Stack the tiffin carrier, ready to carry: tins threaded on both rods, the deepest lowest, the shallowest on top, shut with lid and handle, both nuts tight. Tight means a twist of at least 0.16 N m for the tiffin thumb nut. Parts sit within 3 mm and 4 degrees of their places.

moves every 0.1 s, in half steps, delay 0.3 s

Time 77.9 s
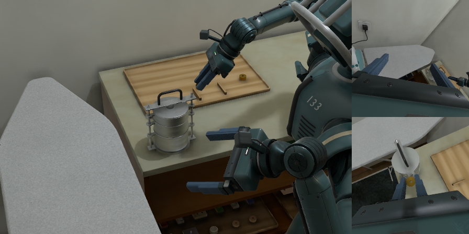C538 R507757615440580491485500599023e600716665 L503696459419540542533471590110e571735400

R489500497
R487500498
R488500500501500502500
R490500499
R490502499
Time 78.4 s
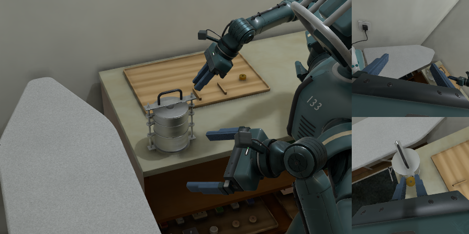C538 R505757614440580491485500599023e599716665 L503696459419540542533471590110e571735400

R488502500
R490502499
R492504498
R493508500
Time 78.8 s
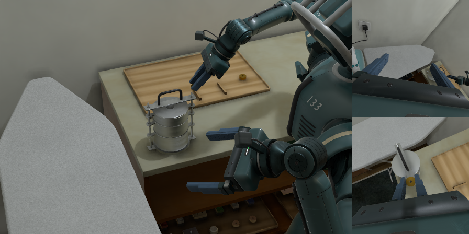C538 R503758614440579491485499599023e596715665 L503696459419540542533471590110e571735400

R493510500498498501500
R496510500
R500510500500500500500
R500510500
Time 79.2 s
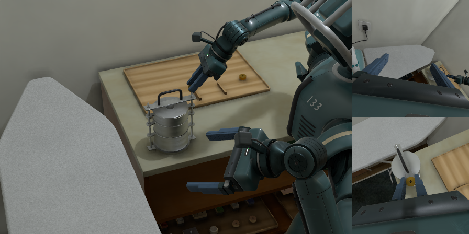C538 R501759614440579491485500599023e594715665 L503696459419540542533471590110e571735400

R502510499
R500512500
R500512500
R500510500
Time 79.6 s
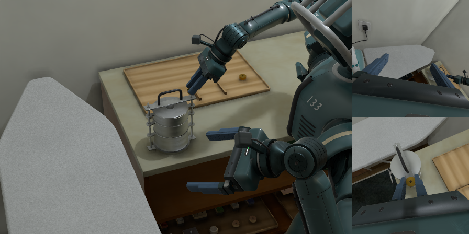C538 R501761614440579491485500599023e594715665 L503696459419540542533471590110e571735400

R500508500
hold
R500500500500500500500
hold
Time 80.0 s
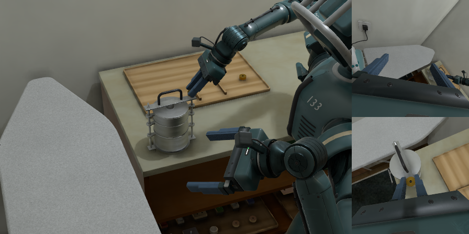C538 R501763614439579491485500599023e594715665 L503696459419540542533471590110e571735400

hold
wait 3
R500500500500500500515
R500500500500500500508
hold
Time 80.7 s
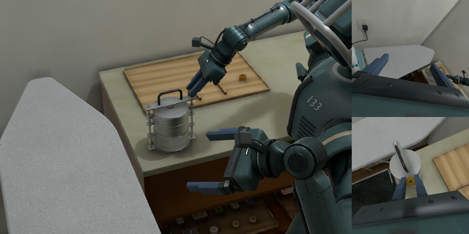C538 R501763614439579491485500599023e594716665 L503696459419540542533471590110e571735400

hold
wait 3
R500502500500500493500
R500502500502500485500
R497502499505500476500
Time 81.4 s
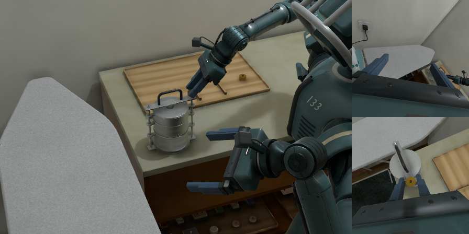C538 R501763614439579491485500599031e594716665 L503696459419540542533471590110e571735400

R497502499505500469500
R497502499505500465500
R498502501506500464500
R500502500506500464500
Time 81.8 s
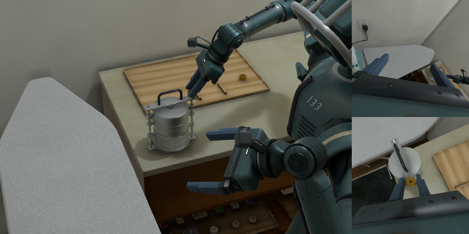C538 R501763614448585492485500599031e589715665 L503696459419540542533472590110e571735400

R504502500506500464500
R507502500506500464500
R510502501506500466500
R508500502504500475500
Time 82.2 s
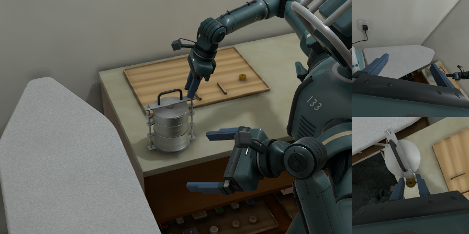C538 R500764614472596496485500599031e575712663 L503696459419540542533471590110e571735400

R507500500503500482503
R503500501503490489500
R501500502501478497497e496492498
R501500502500466500500
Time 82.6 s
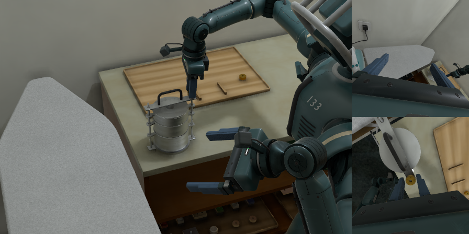C538 R502764614496600500485499599031e565710660 L503696459419540542533471590110e571735400

R500500500500456500469
R500502500500468500500
hold
R500502500500496500500
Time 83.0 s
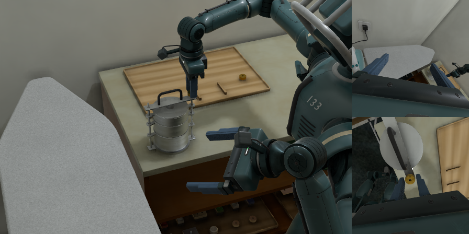C538 R503764615501600501470499595031e563709659 L503696459419540542533471590110e571735400

R500502500500498500500
hold
hold
R500502500500548500500
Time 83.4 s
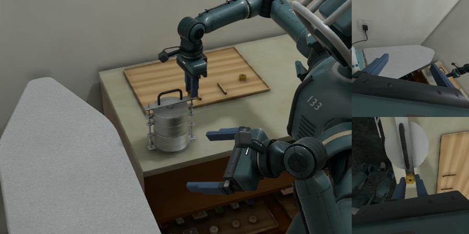C538 R503764615501600501456500590025e563709659 L503696459419540542533471590110e571735400

R500502500500598500500
R500502500500618500500e499494498
R500502500500620500500
R500502500500620500500
R500502500500620500500
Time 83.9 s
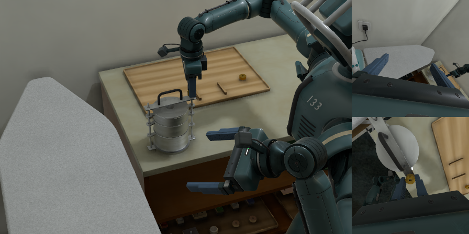C538 R503764615501600501501499600025e563709659 L503696459419540542533471590110e571735400

R500502500500618500500e500498500
R500502500500618500500
R500502500500620500500
R500502500500620500500e499494498
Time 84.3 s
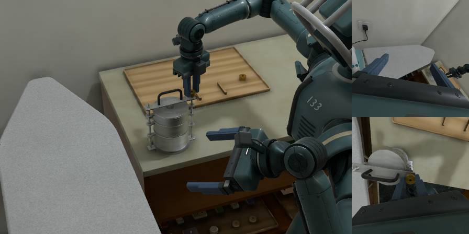C538 R503764614501600501579499561025e563709659 L503696459419540542533471590110e571735400

R501502502500620500500
R501502502500618500500
R501502502500618500500
R501502502500620500500e500498500
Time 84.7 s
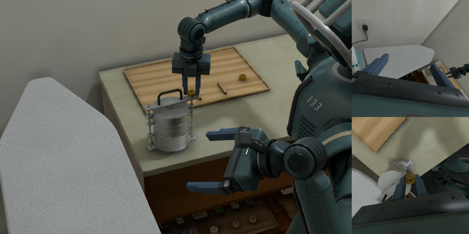C538 R503764614500600501597500476025e563708659 L503696459419540542533472590110e571735400

R501502502500620500500
R502502499500618500500
R502502499500620500500e499492498
R502502499500620500500
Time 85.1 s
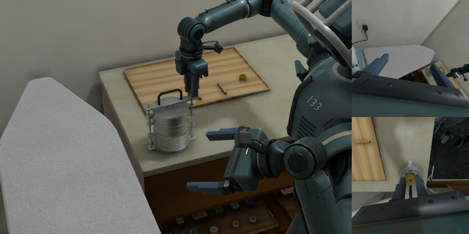C538 R502764615500600501543501410025e563708659 L503696459419540542533471590110e571735400

R502502499500618500500
R502502499499618498500
R502502499499618498500
R502502499500618500500e499494498
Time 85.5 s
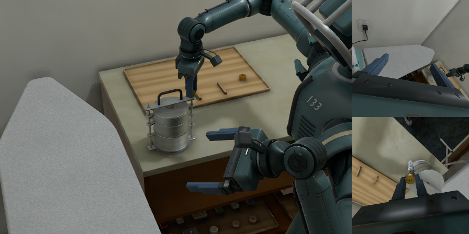C538 R503764615500600501456501410025e563707659 L503696459419540542533471590110e571736400

R502502499500620500500
R502502499500616500500
R502502499500592500500
R500502500500562500514
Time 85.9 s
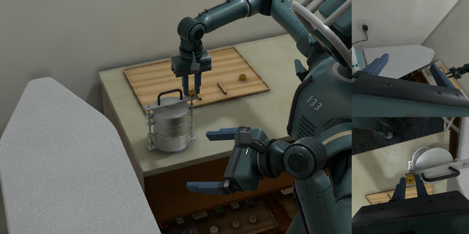C538 R503764615501600501403501477025e563707659 L503696459419540542533472590110e571735400

R500502500500532500505
hold
hold
R499500498500492500500
